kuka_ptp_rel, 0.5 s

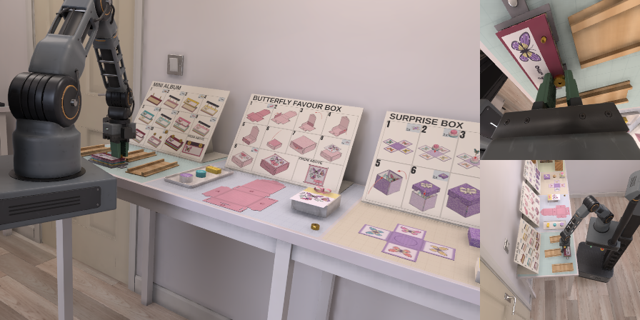R joints -43 33 114 -2 33 124, 363 282 39, 1 -2 -100, 98 20 1, 19. Torso joints 534. Camera -195 -920 356, 66 71 -23, 74 -66 9

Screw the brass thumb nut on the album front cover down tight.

PTP_REL {A1 0.06, A2 0.06, A3 -0.10, A4 -0.10, A5 0.16, A6 5.24}
GRIP(12.8)
